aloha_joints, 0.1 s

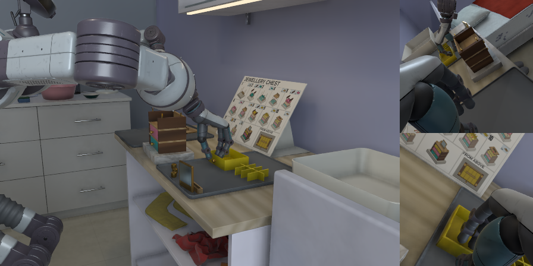R joints 133 44 -110 116 50 -56 72, 753 -70 44, 5 2 -100, 96 29 6, 18, tips 22 39 153, 34 77 155, 10 77 154. L joints 141 85 -93 108 125 -78 -53, 589 429 221, 0 0 -100, -23 97 0, 23, tips 22 -36 153, 34 -80 155, 9 -80 154. Torso joints 291. Base. Camera 529 -1208 388, 15 96 -23, 99 -15 0
[2.453, 1.488, -1.620, 1.886, 2.174, -1.367, -0.932, 0.19, 0.022, -0.036, 0.153, 0.034, -0.080, 0.155, 0.009, -0.080, 0.154, 2.328, 0.766, -1.912, 2.018, 0.866, -0.971, 1.249, 0.15, 0.022, 0.039, 0.153, 0.034, 0.077, 0.155, 0.010, 0.077, 0.154, 0.291, 0.000, 0.000, 0.000]

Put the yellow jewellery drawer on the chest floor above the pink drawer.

[2.453, 1.488, -1.620, 1.886, 2.174, -1.367, -0.932, 0.20, 0.021, -0.036, 0.153, 0.034, -0.079, 0.155, 0.009, -0.079, 0.154, 2.328, 0.766, -1.912, 2.019, 0.865, -0.971, 1.249, 0.08, 0.022, 0.044, 0.153, 0.034, 0.073, 0.155, 0.009, 0.073, 0.154, 0.291, 0.000, 0.000, 0.000]
